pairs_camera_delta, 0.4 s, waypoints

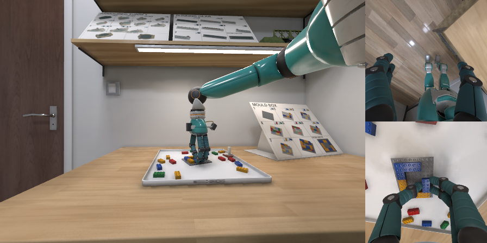R 58 137 463, 1 100 -1, 40 -2 -92, 13, tips 0 -16 145, 12 14 147, -12 14 147. L -377 -57 59, 0 100 0, 70 0 72, 126, tips 0 75 145, 12 -74 147, -12 -74 147. Base. Head -46 0. Camera 162, 0 -100 0

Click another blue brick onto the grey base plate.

R: position x=+0 y=-1 z=+1 grip=-13 thumb thumb_x=+0 thumb_y=+3 thumb_z=-1 index index_x=+0 index_y=-2 index_z=+0 middle middle_x=+0 middle_y=-2 middle_z=+0 | L: position x=+0 y=+0 z=+0 | base forward=+0 left=+0 turn_left=+0.0 | head pan=+0.1 tilt=+0.0
